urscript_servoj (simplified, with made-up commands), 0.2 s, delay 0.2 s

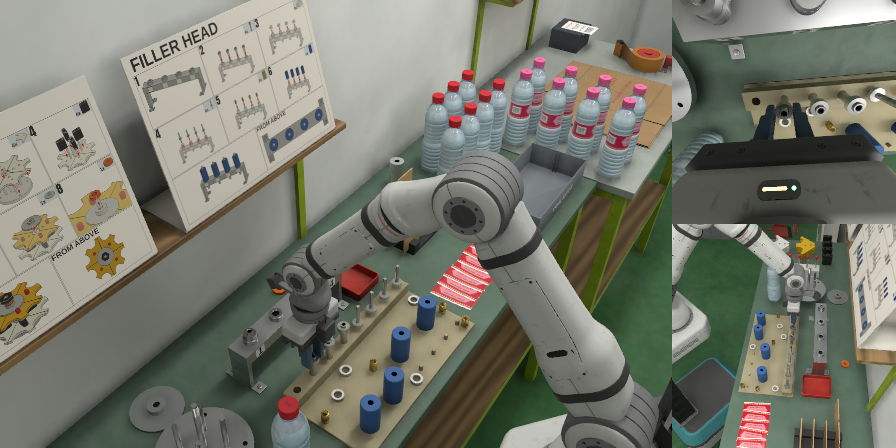R joints 47 32 107 0 41 6, 415 -374 85, 0 0 -100, -79 -61 0, 24. Torso joints 523. Base. Camera 589 449 1084, -20 -75 -63, -96 27 -1
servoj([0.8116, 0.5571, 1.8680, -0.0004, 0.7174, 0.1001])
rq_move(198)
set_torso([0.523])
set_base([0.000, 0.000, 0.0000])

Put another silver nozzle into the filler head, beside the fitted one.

servoj([0.8113, 0.5424, 1.8645, -0.0004, 0.7350, 0.0995])
rq_move(255)
set_base([0.000, 0.000, 0.0001])
